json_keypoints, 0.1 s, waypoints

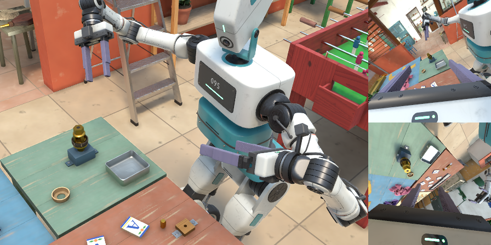R 464 -223 311, 24 71 -66, -63 63 45, 60. L 357 320 371, 25 -92 -32, -92 -12 -38, 128. Base. Camera 888 910 1051, -45 -65 -61, -85 53 6
{"right": {"points": [435.6, -307.9, 390.7, 489.3, -247.8, 293.3, 439.1, -197.3, 329.5]}, "left": {"points": [327.8, 429.9, 409.0, 289.5, 311.3, 343.0, 425.4, 328.6, 399.1]}, "base": [0.0, 0.0, 0.000]}

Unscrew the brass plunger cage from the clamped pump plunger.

{"right": {"points": [478.7, -270.0, 373.5, 503.5, -247.6, 251.5, 507.6, -178.4, 291.3]}, "left": {"points": [327.3, 430.1, 409.8, 289.0, 311.5, 343.8, 424.8, 328.8, 399.9]}, "base": [0.3, 0.1, 0.000]}
